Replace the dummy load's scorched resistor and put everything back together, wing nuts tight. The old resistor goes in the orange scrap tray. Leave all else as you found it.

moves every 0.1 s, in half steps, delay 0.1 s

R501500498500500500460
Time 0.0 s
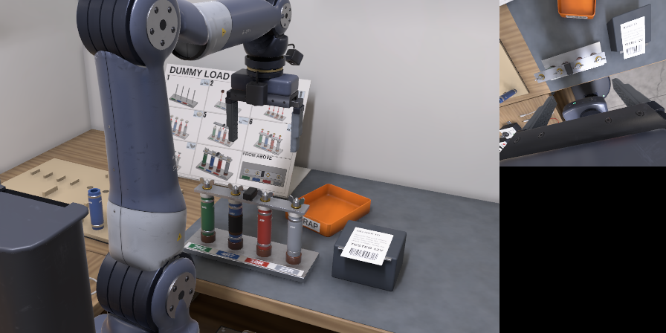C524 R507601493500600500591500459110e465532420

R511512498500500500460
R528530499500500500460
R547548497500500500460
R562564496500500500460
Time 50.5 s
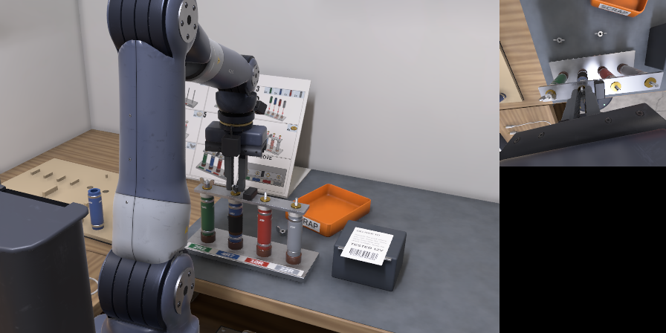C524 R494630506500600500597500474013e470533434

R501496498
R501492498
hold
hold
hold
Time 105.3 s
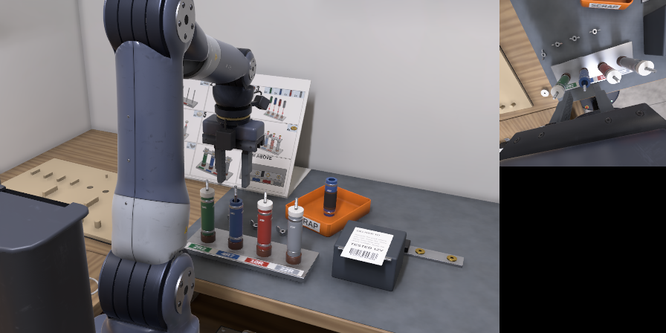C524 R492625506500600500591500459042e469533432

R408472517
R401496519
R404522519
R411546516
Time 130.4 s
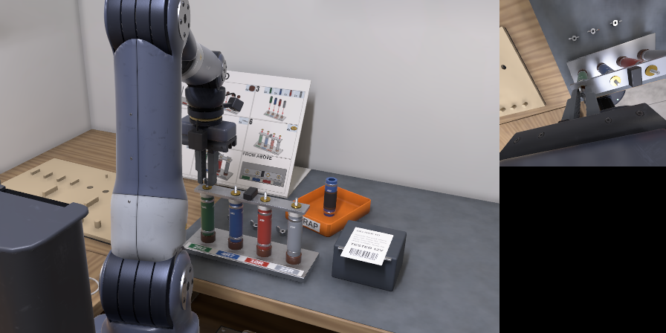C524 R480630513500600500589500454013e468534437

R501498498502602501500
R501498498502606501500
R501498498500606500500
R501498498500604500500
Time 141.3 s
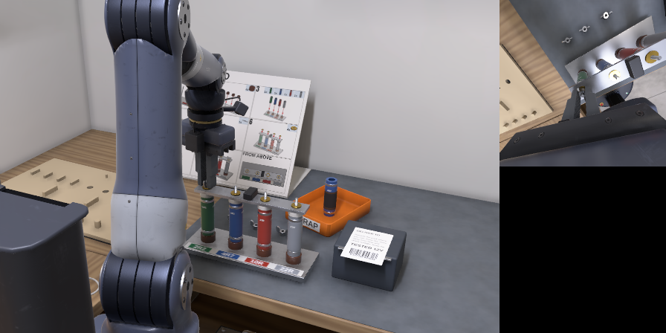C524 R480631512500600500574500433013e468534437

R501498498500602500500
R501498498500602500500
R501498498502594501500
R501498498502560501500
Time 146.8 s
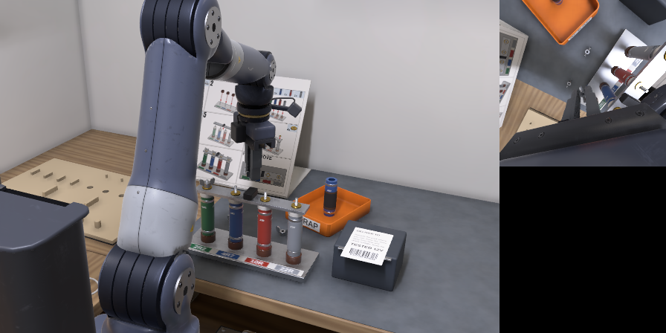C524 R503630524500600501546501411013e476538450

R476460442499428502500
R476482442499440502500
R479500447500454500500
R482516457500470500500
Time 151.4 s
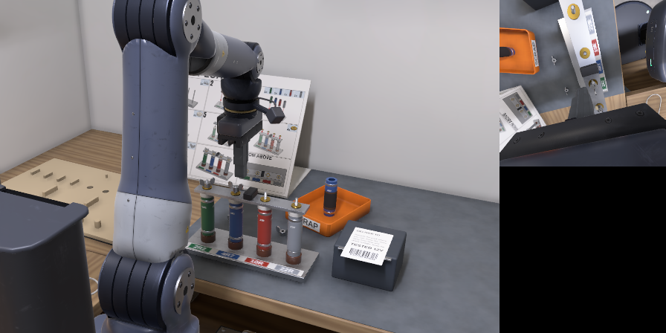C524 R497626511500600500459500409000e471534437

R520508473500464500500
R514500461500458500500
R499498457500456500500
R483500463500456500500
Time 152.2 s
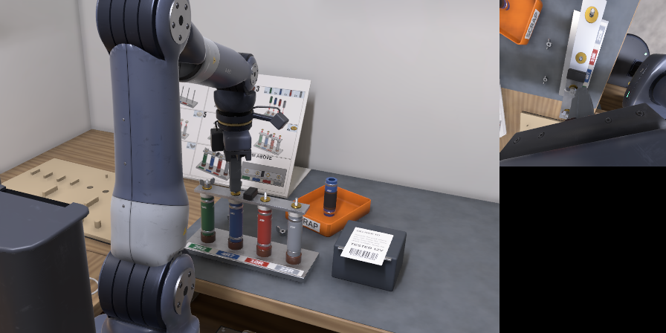C524 R493627501500600501517501401000e468532428

R481498536500456500500
R496500542500456500500
R513500539500456500500
R530500530502456501500
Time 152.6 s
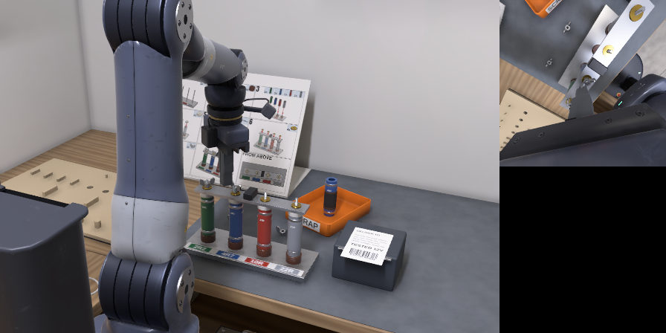C524 R490627508500600499549499413000e469533433

R541498515502456501500
R544500495500456500500
R537500477501456498500
R523500465501456498500
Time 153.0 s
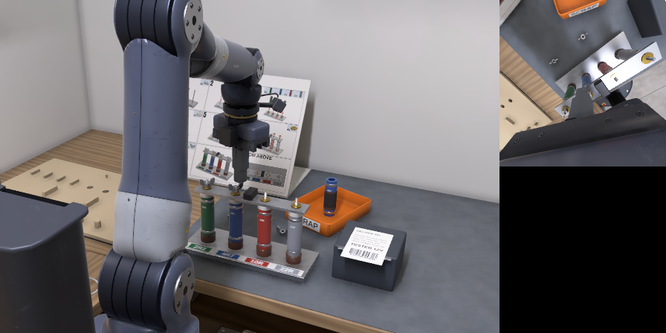C524 R498628510499600500575500434000e471534438

R509500457500456500500
R492500460500456500500
R475500467498456499500
R463498480498456499500
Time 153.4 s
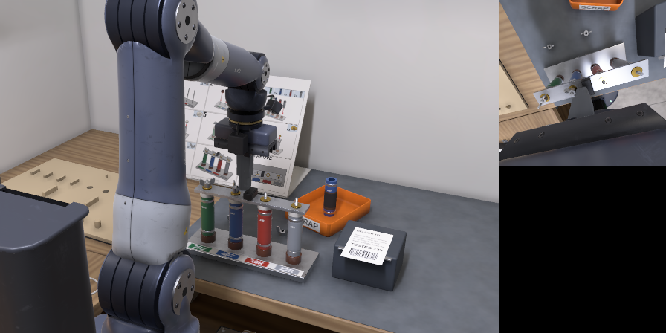C524 R498628502500600500592500462000e470533432

R460498498500456500500
R462500514499456502500
R471500529499456502500
R489500539500456500500
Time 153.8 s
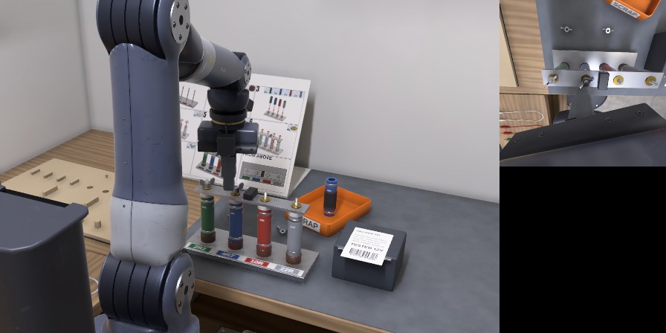C524 R490628503500600499600500494000e468533429

R506500542502456501500
R524498535502456501500
R536498522500456500500
R542498506501456498500
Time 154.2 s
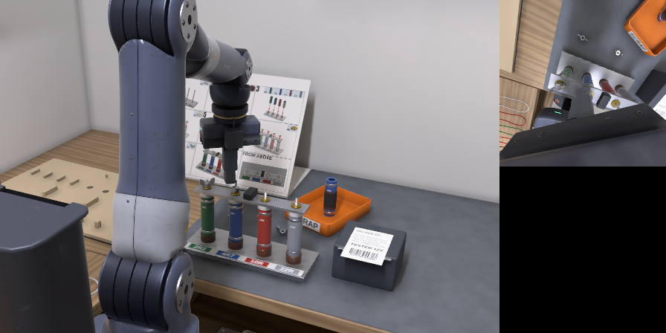C524 R492628510499600499596501527000e470534436

R541500488501456498500
R530500470500458500500
R517500460500456500500
R499500457500456500500
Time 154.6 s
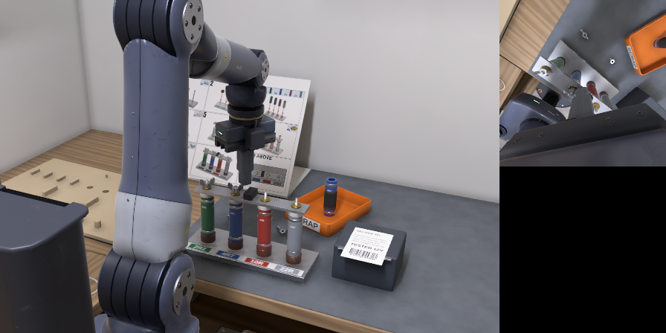C524 R499628507500600499582501557000e471534436

R481500461500456500500
R467500473500456500500
R460500488500456500500
R461500506500456500500
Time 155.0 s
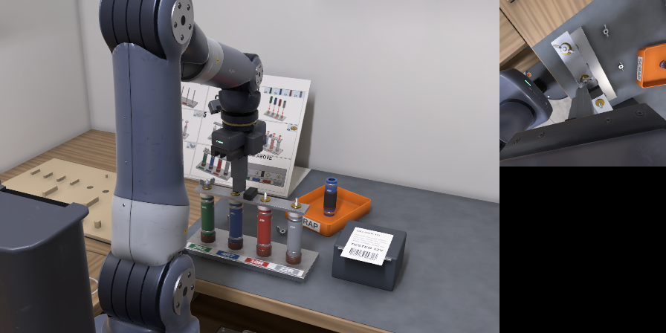C524 R495628501500600500559500581000e469533429

R466498522500456500500
R478498536499456502500
R496500542499456502500
R516500539502456501500
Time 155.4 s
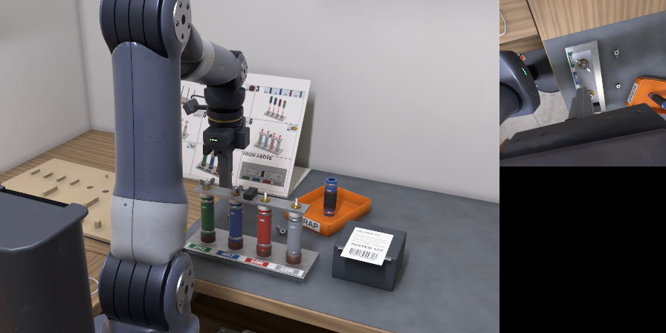C524 R489628506500600499529501596000e468533431

R530500530503456500500
R540500512502456501500
R542500496500456500500
R537500477501456498500
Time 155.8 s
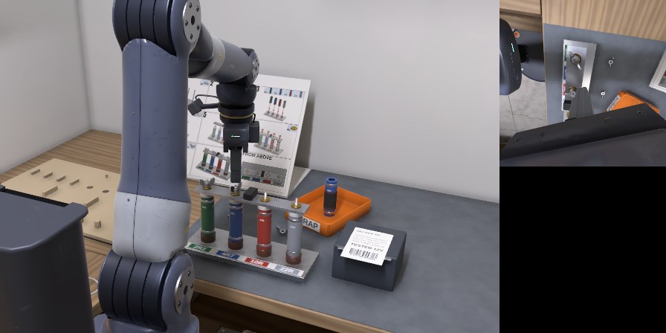C524 R496628511499600500496500600000e471534438

R525498463501458498500
R506498458500474500500
R492500457
R475500467
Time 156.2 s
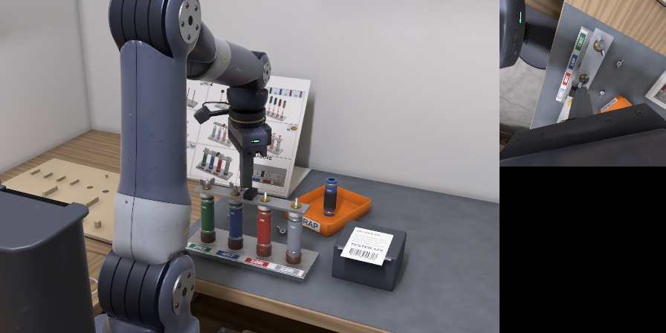C524 R499628504499600500472500596000e470533433

R465498479498500499518
R476486495
R490476510
R502478524
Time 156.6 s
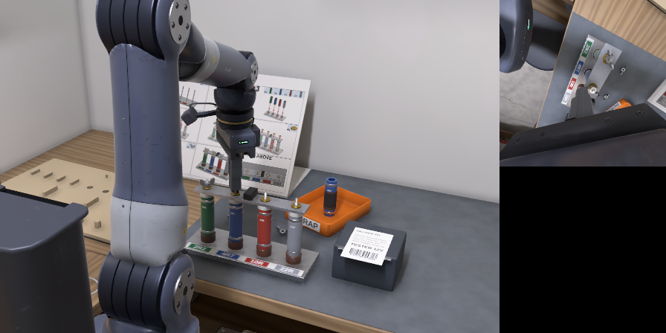C524 R494626501500600500472500596000e468532428

R504490528
R503496520
hold
R500500500
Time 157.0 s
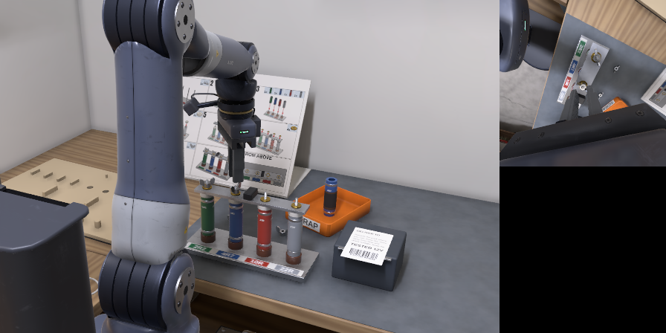C524 R495624506500600499472501596018e469533432

hold
hold
R501504498502490501500
R501508498502476501500
R501516498500458500500
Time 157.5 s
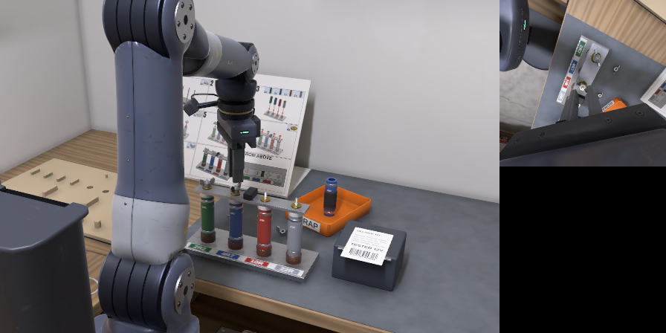C524 R494624506500600500469500595018e469533432

R500522500500446500500
R500524500500444500500
R500520500500450500500
R501512498500468500500
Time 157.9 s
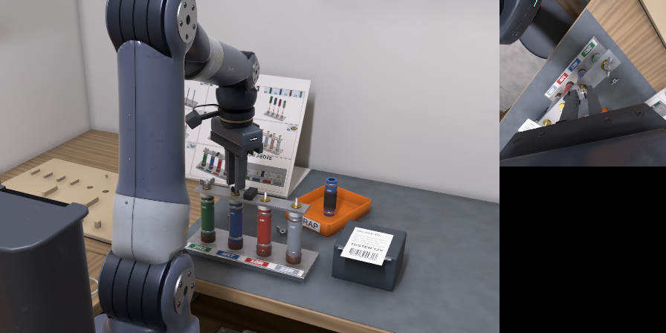C524 R494629506499600500438500578018e470533434

R501506498501484498500
hold
R500500500500498500482
hold
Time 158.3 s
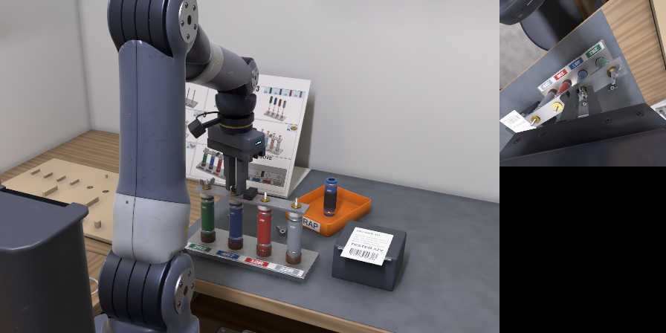C524 R494631506500600500426500567018e470533434

hold
hold
R501500498500508500500
R501500498502542501500
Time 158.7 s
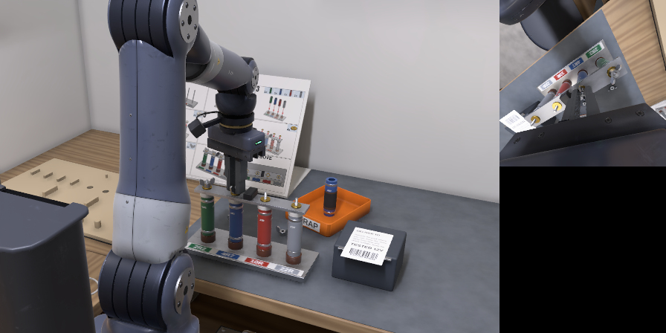C524 R494631506500600500426500567013e470533434

R501500498502580501500
R500500500500596500500
R500500500500600500500
R500500500500600500500
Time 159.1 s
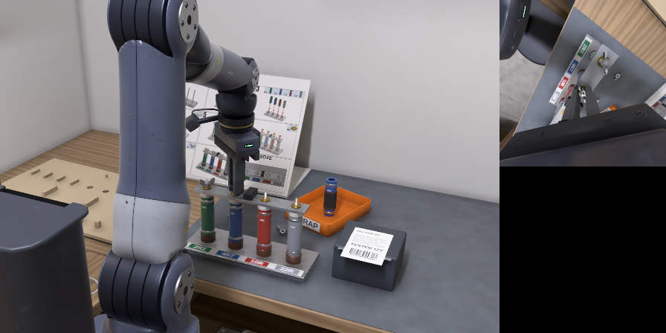C524 R494631506500600500466500594013e470533434

R500500500500602500500
R500500500500602500500
R500500500500602500500
R500500500500600500500
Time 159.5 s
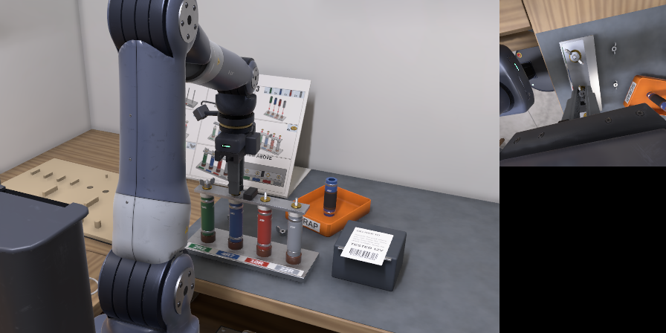C524 R494631506500600500540500592013e470533434

R502500501500600500500
R502500501502602501500
R502500501502602501500
R502500501500602500500
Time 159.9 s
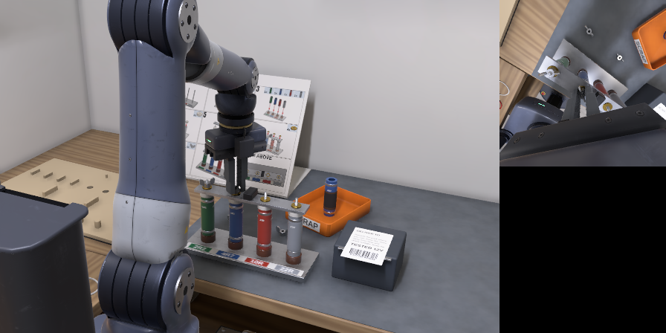C524 R494631506500600500592500539013e470533434

R502498501500600500500
R502500501500600500500
R503500500500600500500
R501500498500602500500
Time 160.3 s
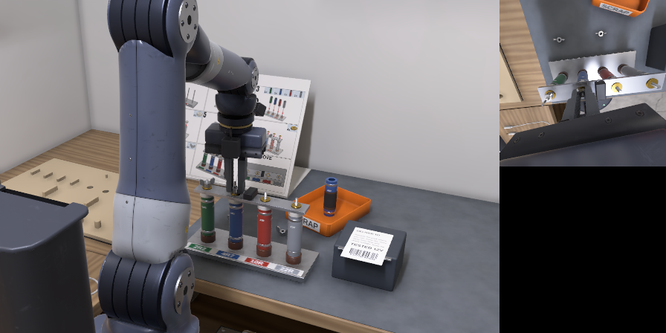C524 R494631506500600500594500466012e470533434

R501500498500602500500
R500500500500602500500
R500500500500602500500
R500500500502602501500
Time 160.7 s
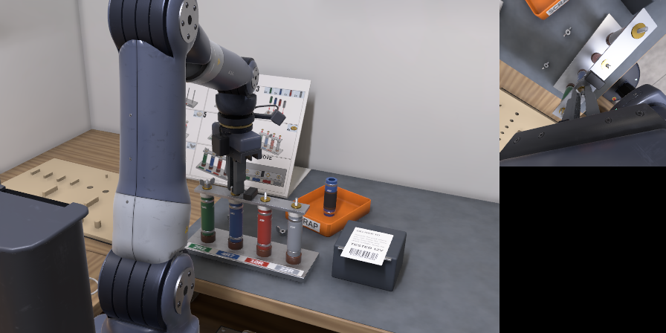C524 R494631506500600499545499411012e470533435

R500500500502596501500
R500500500500562500500
R502500501500526500500
hold
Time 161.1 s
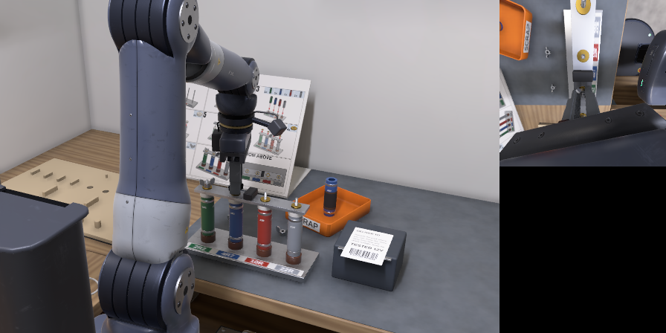C524 R494631506500600499485499401012e470533435

hold
R502500501503502500512
hold
R501500498500502500500
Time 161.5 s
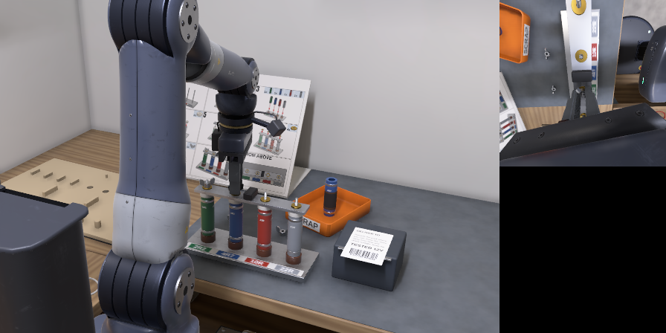C524 R494631506500600500483500401016e470533434

hold
R501494498
R500474500
R499456504
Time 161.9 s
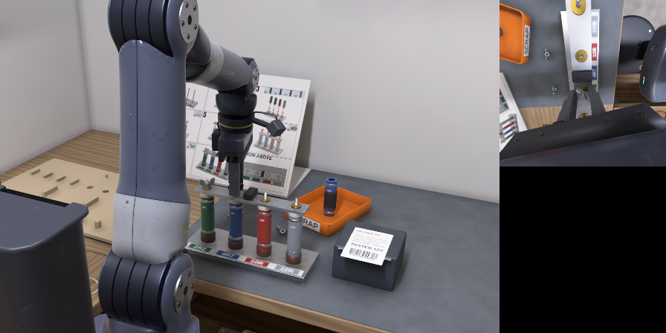C524 R495630506500600500482500402024e470533434

R499452529500504500500
R496464559500508500500
R495498581500512500500
R495532591500514500500
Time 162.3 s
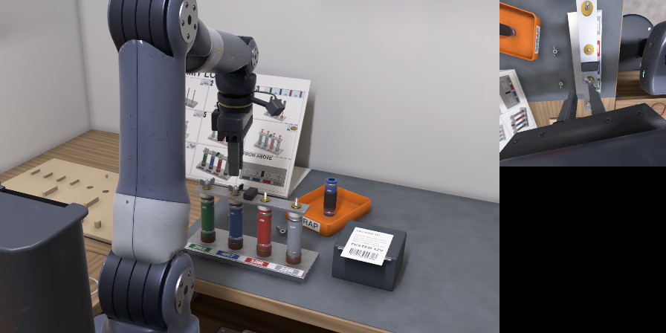C524 R494622513500600500479500402024e470534436

R495564581500514500500
R496582566502516501500
R497594548502516501500
R501600533502514501500
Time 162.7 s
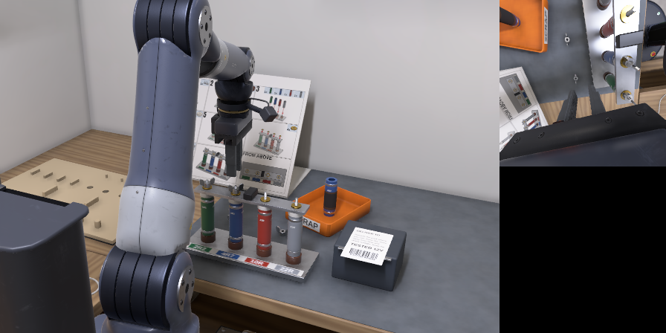C524 R493634530500600499468499405024e474540455

R500600520500512500500
R500590510501510498500
R500560503503506500500
R501532498
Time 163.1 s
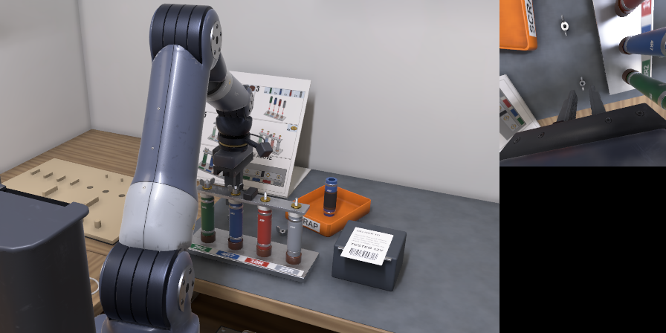C524 R493655536500600499460499408024e476547468

R501512498
hold
hold
hold
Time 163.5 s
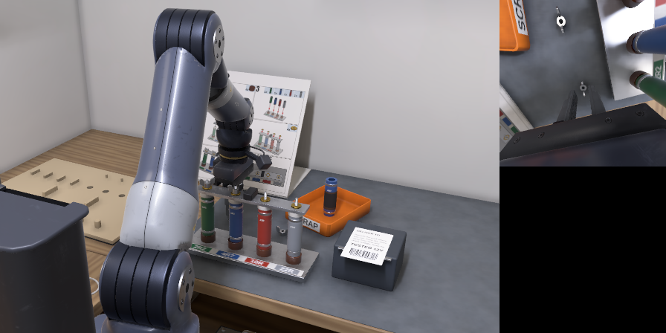C524 R493659536500600500459500409024e477548470

hold
R500514497
R500530497
R500532497
R500526497
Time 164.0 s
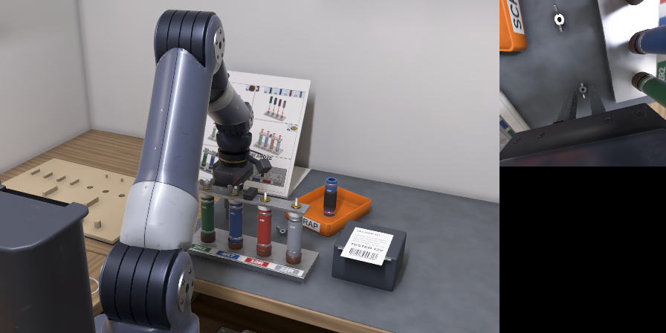C524 R493662536500600500459500409024e477550471

R500514497
hold
hold
R500498497500500500476
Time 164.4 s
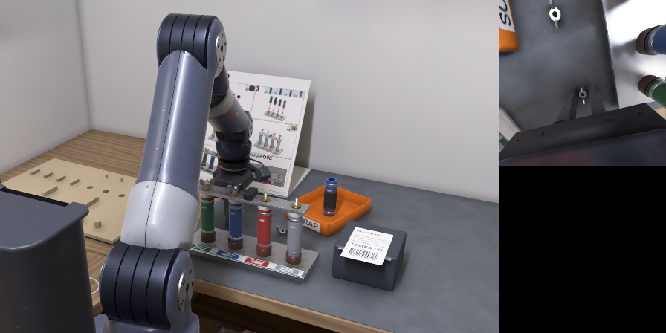C524 R493666536500600500459500409024e478551473

hold
hold
hold
hold
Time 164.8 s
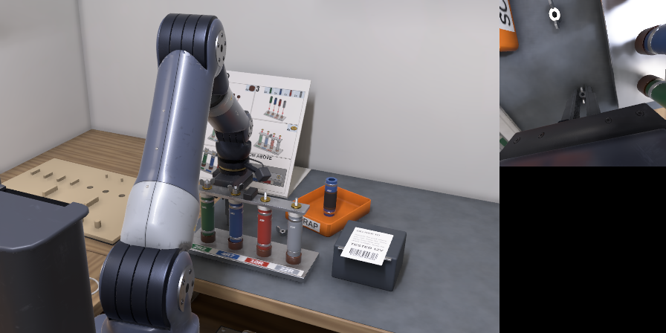C524 R492666535500600500459500409013e478551473

hold
R501476498500494500500
R502450497500486500500
R504426491500466500500
R506414485500446500500
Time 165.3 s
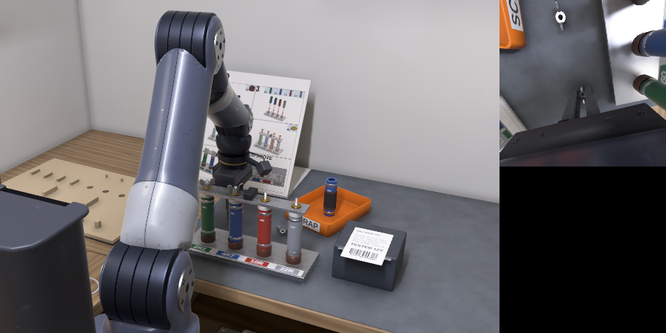C524 R493661535500600500463500407013e477549471

R509410477500434500500
R514414468500430500500
R518418459500430500500
R521424451500430500500
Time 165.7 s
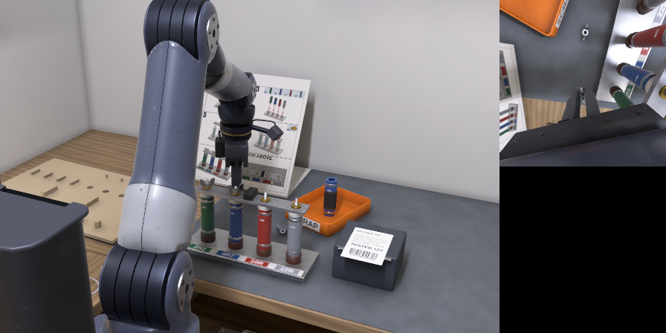C524 R495642531500600500509500400013e475542459

R526432445498430499500
R529440437498430499500
R532450429498428499500
R533462425500430500500
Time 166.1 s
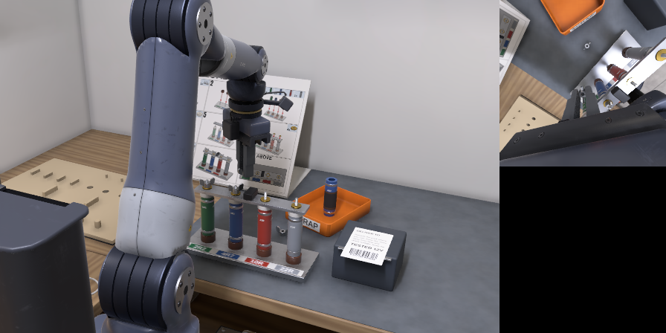C524 R500627519500600500558500419013e474536445

R535480422500438500500
R536496425498448499500
R526512445498468499500
R514522471498486499500
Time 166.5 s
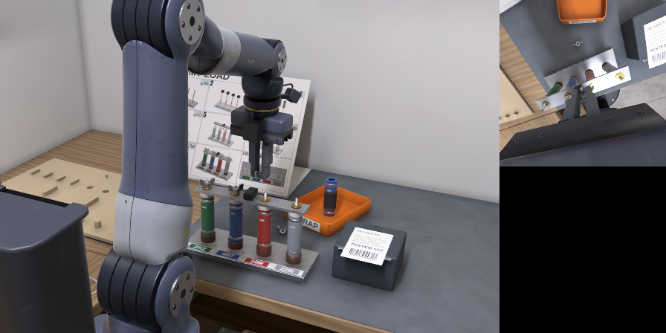C524 R507622503500600501589501453013e471533432

R506516489
hold
R500500500
hold
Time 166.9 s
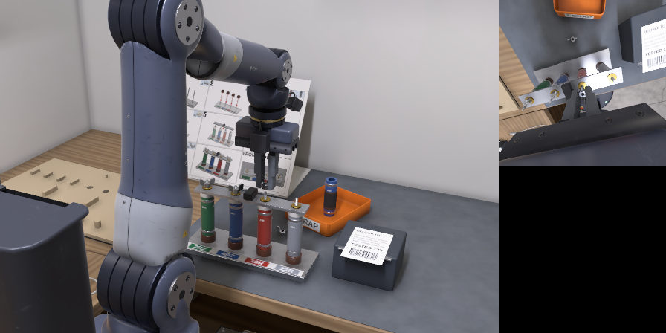C524 R509625499500600500591500459013e471533431

R501502498
R501508498
R500514500
R500516500
R500514500
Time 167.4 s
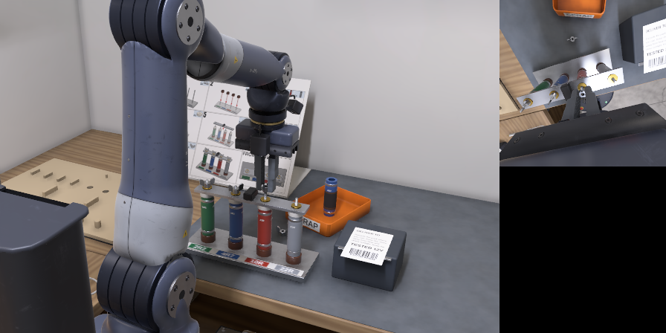C524 R509627499500600500591500459013e472533432

R501508498
hold
hold
R500502500
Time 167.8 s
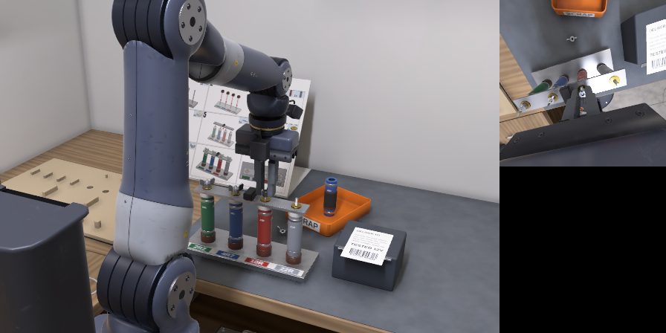C524 R509629499500600500591500459013e472533432

R500506500500506500500
R501506498500544500500
R501502498500584500500
R501500498500602500500
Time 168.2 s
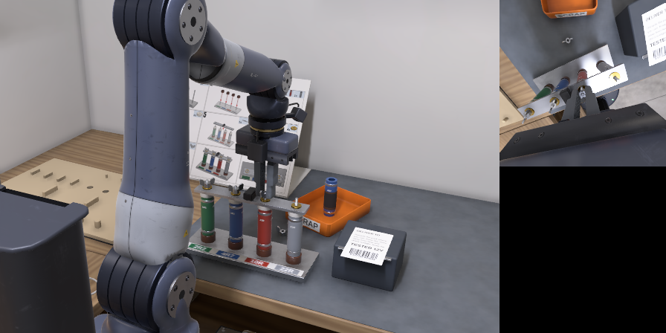C524 R509630499500600500580500440013e472533433

R501500498500602500500
R501500498500604500500
R501500498500604500500
R501500498500604500500
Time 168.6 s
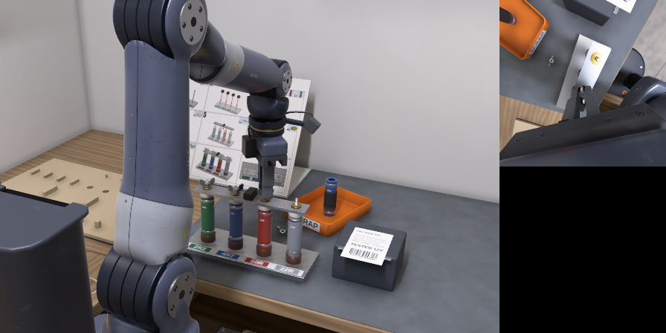C524 R509630499500600500515500401013e472533433

R501500498500598500500
R501500498500562500500
R501500498500522500510
R501500498500504500505
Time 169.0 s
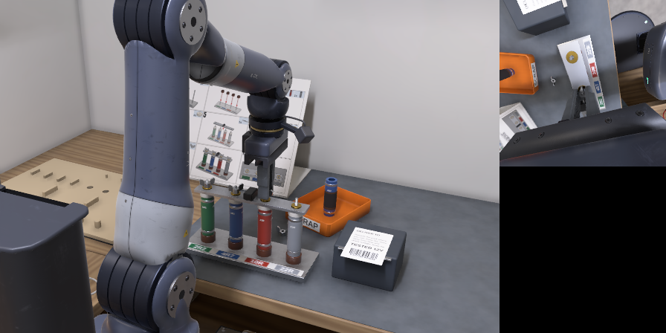C524 R509630499500600500459500409013e472533433

hold
hold
hold
hold
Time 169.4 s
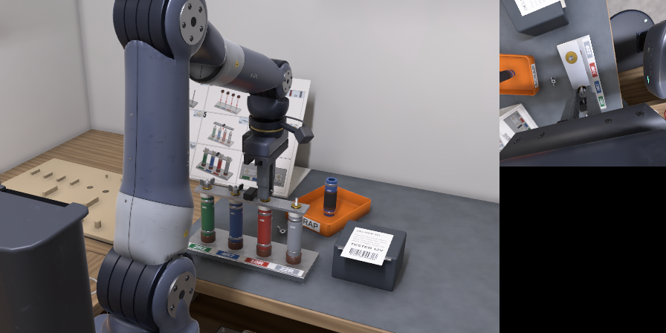C524 R509630499500600500459499409018e472533433

R500496500
R500478500
R502462501
R511468516
